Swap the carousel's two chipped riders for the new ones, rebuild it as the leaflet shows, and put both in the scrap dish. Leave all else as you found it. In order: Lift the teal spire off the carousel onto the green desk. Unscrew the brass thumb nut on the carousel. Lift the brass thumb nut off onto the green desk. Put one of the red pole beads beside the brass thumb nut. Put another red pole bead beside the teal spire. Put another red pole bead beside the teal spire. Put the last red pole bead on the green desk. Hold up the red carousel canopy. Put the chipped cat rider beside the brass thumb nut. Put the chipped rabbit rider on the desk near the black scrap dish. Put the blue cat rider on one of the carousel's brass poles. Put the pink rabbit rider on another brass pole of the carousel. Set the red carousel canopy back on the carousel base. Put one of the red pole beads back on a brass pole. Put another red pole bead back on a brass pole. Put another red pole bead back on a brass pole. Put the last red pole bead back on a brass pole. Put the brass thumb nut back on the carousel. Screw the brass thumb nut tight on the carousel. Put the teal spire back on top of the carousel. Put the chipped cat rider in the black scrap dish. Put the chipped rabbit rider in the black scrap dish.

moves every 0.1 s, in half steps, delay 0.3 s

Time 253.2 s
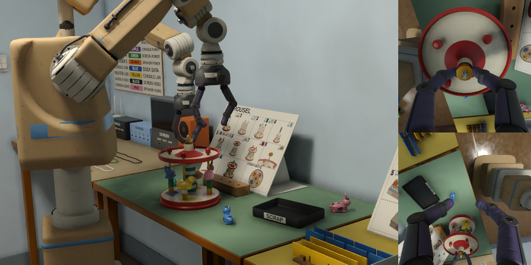C511 R507559615500600500403500478037t500473645i500527646e487472563 L487588706500600500596500528021t500519646i500481646e447493732

L499494492499610498500e502504499
L497496493499610498500
L497496493500610500500
L498496494500610500500e504504498
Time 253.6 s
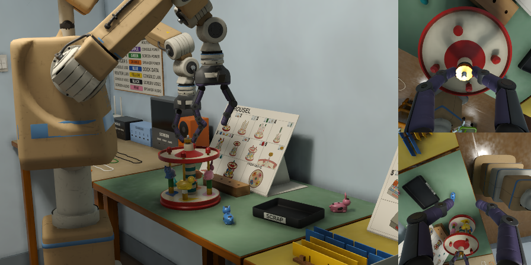C511 R507559615500600500403500478037t500473645i500527646e487472563 L487588706500600500585500447021t500518646i500480646e447493732

L496496495500612500500
L496496495500612500500e503506501
L497496497501610502500
L497496497501602502500
